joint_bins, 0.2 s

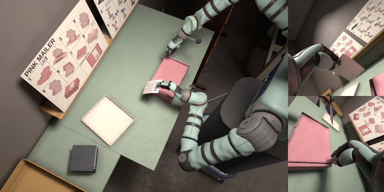R joints 108 34 -132 84 18 13 88, 540 -40 123, 3 6 -100, 45 89 7, 2, tips 12 32 104, 18 47 106, 4 47 105. L joints 26 41 -60 121 -27 -106 121, 469 185 176, 85 25 -47, -45 -13 -88, 0, tips 13 -37 103, 17 -44 105, 4 -44 104. Torso joints 301. Base. Camera 248 636 1178, 23 -33 -92, -81 -59 1

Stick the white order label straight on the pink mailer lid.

128 128 128 128 128 128 128 6 128 128 128 128 128 128 128 128 128 139 107 121 116 127 127 119 0 128 128 128 128 128 128 128 128 128 128 128 128 128
